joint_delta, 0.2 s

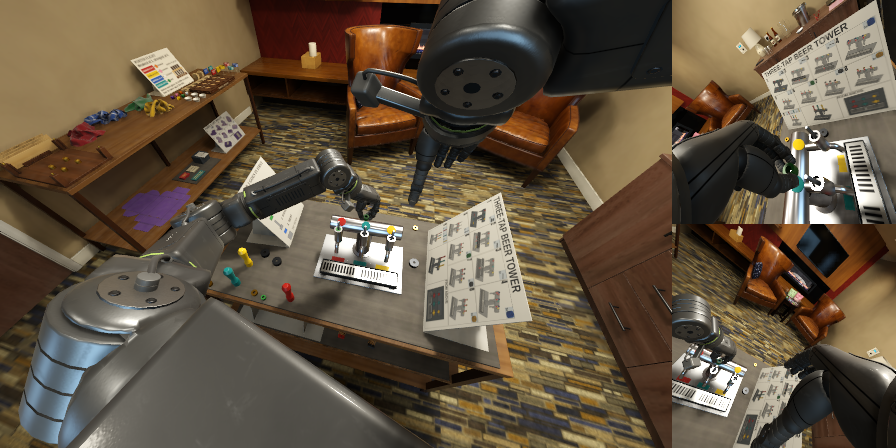R joints 149 9 -111 110 106 -67 94, 409 56 569, 0 0 -100, 100 0 0, 81, tips 13 -10 103, 18 89 104, 3 90 105, -11 90 102, -24 88 86. L joints 42 46 -43 105 60 -68 2, 537 176 294, -1 0 -100, -77 64 1, 9, tips 12 -29 105, 20 -50 106, 5 -50 105, -8 -36 47, -18 -35 42. Torso joints 928. Base. Camera 122 39 773, 56 32 -77, 49 -87 0

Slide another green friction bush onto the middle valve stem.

R500500500500500500500500 L476486489478464537504491t501489497i499506498m500504498r500501501l500500500 B500500500
